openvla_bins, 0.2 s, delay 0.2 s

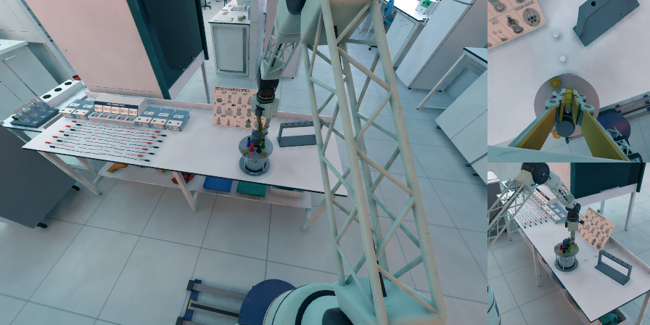R 106 -165 1057, 0 62 78, 78 49 -39, 14. Base. Camera 945, 0 -63 -78

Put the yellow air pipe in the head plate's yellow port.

128 128 128 128 128 128 38 128 128 128
